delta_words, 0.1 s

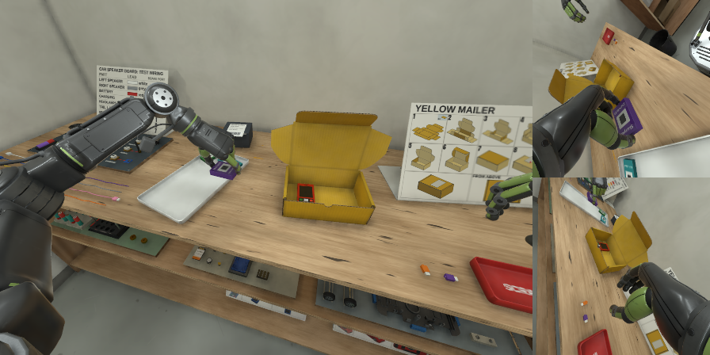R 391 262 206, 2 98 20, -54 -16 83, 37, tips 16 21 125, 20 72 125, 4 72 125, -12 73 122, -27 75 109. L -115 344 468, 11 94 32, -94 -1 35, 43, tips 15 -8 125, 15 -86 125, 6 -44 63, -10 -42 56, -22 -41 51. Base. Head 16 39. Camera 482, 0 63 78, 100 0 0

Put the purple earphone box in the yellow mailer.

R right 0 tipaway 0t500500500m500499500r500500500 L right 43 away 9 ccw 9 close 15t501479498i502521498m500500500r499500500l501501501 B500500500
